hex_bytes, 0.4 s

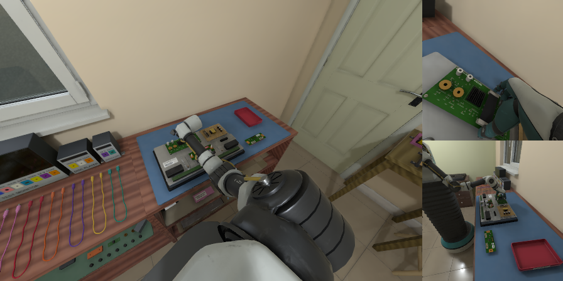R -151 637 618, 0 100 0, -50 0 87, 61, tips 15 -5 124, 15 99 125, 6 44 71, -10 41 61, -21 39 55. Base. Head -46 46. Camera 713, 0 72 69, 100 0 0

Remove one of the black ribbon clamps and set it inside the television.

8037FB6BF8008008005CC8008008008008008008008068108007F08137F77FC829800800800800800
